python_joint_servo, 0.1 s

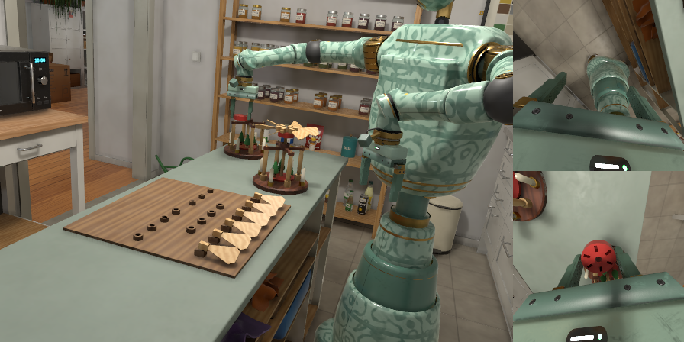R joints 75 82 -83 82 117 -93 -27, 395 -577 193, 1 0 -100, 81 -58 1, 57. L joints 86 45 -107 134 98 -93 119, 298 163 160, -1 0 -100, 0 -100 0, 110. Torso joints 419. Base. Camera 1017 977 504, -40 -87 -30, -92 39 10
right.servo_j([1.306, 1.435, -1.445, 1.435, 2.038, -1.624, -0.467])
right.gripper.move(0.057)
left.servo_j([1.494, 0.788, -1.864, 2.333, 1.718, -1.629, 2.083])
left.gripper.move(0.110)
torso.move(0.419)
base.move(0.000, 0.000, 0.000)

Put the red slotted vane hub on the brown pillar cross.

right.servo_j([1.312, 1.523, -1.421, 1.396, 2.088, -1.666, -0.499])
right.gripper.move(0.055)
